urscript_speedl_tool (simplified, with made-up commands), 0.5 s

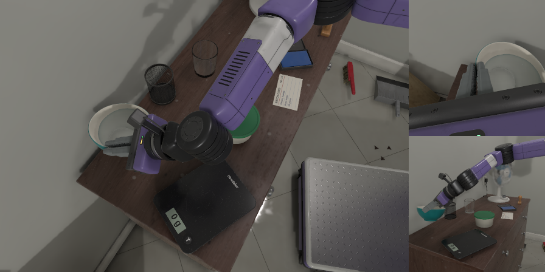R -202 566 254, -80 58 19, 12 -15 98, 6. Camera 714, 1 89 45, 100 -1 0

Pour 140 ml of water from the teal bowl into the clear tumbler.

speedl(in_tool([0.002, -0.001, 0.000, -0.01, 0.00, -0.01]), a=5)
rq_move(255)
